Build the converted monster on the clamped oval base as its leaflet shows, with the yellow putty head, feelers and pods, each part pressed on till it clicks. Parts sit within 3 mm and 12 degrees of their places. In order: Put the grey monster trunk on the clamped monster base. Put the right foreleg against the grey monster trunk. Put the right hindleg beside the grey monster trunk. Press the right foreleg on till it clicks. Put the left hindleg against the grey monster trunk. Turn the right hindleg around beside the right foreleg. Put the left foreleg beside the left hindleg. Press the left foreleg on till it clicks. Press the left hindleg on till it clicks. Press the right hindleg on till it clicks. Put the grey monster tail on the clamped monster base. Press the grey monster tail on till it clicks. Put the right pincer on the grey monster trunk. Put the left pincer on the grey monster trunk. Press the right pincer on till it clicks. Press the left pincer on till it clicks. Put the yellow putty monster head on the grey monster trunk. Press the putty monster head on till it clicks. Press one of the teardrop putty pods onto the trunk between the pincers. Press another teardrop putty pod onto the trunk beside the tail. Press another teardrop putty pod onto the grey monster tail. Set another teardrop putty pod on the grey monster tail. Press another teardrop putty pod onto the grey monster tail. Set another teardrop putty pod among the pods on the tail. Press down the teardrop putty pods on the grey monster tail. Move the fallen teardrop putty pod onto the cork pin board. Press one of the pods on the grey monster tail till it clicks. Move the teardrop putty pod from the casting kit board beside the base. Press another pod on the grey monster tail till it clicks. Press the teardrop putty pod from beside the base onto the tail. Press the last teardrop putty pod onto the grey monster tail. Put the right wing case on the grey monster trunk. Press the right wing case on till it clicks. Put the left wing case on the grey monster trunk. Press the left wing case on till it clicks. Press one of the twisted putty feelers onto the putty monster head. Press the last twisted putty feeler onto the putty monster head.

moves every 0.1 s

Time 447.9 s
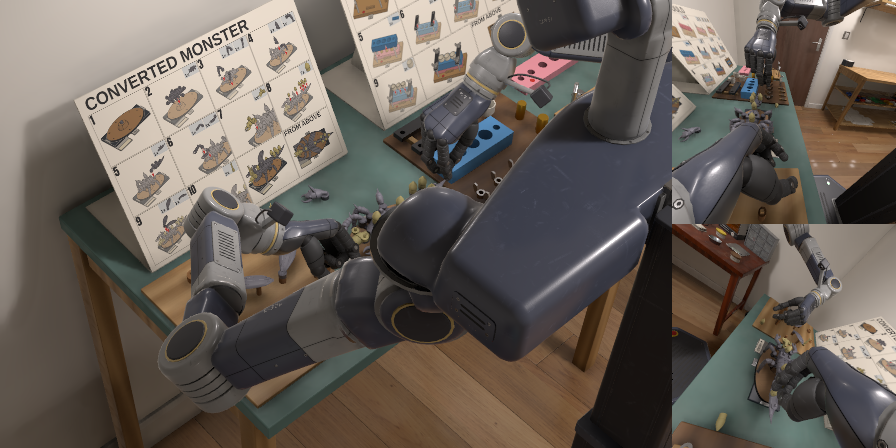C547 R549809569495600494415492448000t513544621i525551626m505552625r490541562l478540556e645750568 L509818518559570460443500418014t515473625i515433626m507456574r490460566l479461560e467768443

R514500499494529502500r500499504e530502476
R514499499494529501500t500498501i499499500
R514499499494529500500m501499500
R514499499493529500500t501501501
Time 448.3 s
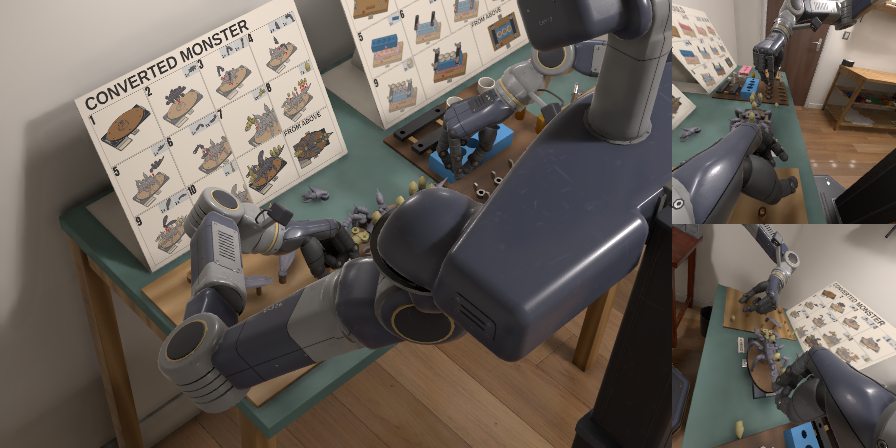C547 R554809569489599488401488491000t513537623i524551626m505552626r490540566l478539559e658749557 L509818518559570460443500418014t515473625i515433626m507456574r490460566l479461560e467768443

R514500499493529500500
R514500499492528499500t501502501m500499499e518489483
R513499499492528499500t501503500
R513499499492528498500t501504500
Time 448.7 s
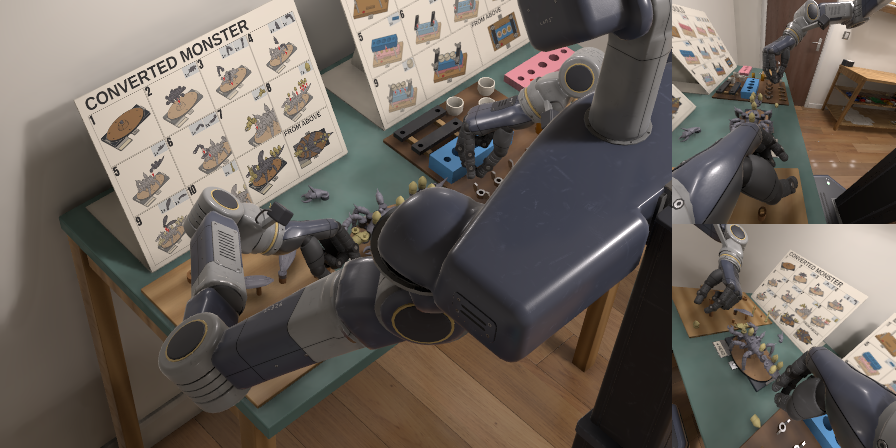C547 R560809569484597482407491534000t514539624i524551626m506551626r490540566l478539559e666746549 L509818518559570460443500418014t515473625i515433626m507456574r490460566l479461560e467768443

R512500499492526498500t502509497i498495498m500495497
R511500499492523498500t504527487i495486493m499486492r500501498l501500498
R509501499494518499500t505533481i495483491m498482489r500500497e504506488
R506504499496511499500t504524488i498487494m499487493r500500497l501501497e502500496
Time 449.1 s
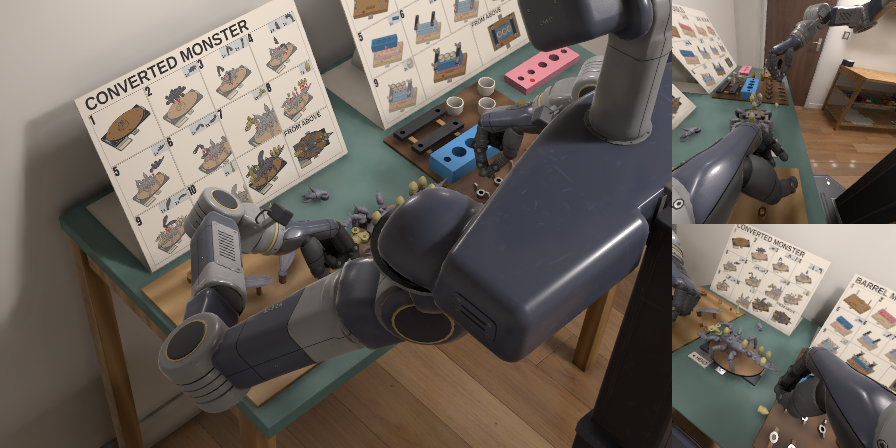C547 R564809569479595478424498564000t513544623i520550625m506550625r490540564l479539558e670749541 L509818518559570460443500418014t515473625i515433626m507456574r490460566l479461560e467768443

R503505499498506499500t503514493i502491496m499492495r500500497e500500500
Rt501504498i500497499m499496498r500500497l500500498
Rt500496500i499503501m500501500r500500497l500500498
Rr500500497l500500498
